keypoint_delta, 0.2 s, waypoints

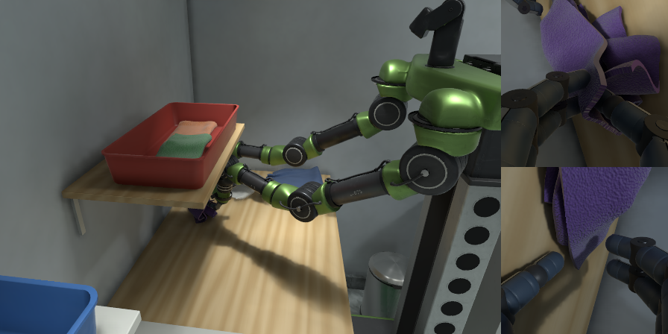R -235 770 1357, -71 63 -32, -57 -78 -27, 35, tips 0 -26 146, 12 26 147, -12 26 147. L -178 721 1194, -55 65 52, 47 76 -45, 0, tips 0 9 145, 12 -4 147, -12 -4 146. Base. Camera 806, 0 43 90, 100 0 0

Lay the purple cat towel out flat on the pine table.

R500500500503503501497496499t500500500i500500500m500500500 L497515498t500468480i500528483m500524486 B500500500
